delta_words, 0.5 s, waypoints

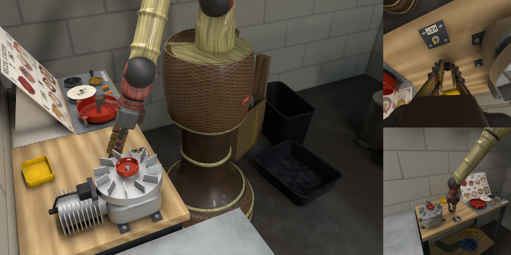R -229 673 815, -35 94 -3, 13 2 -99, 18. Base. Camera 718, 0 58 81, 100 0 0

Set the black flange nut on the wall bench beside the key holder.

R down 13 tipaway 0 close 9 B500500500
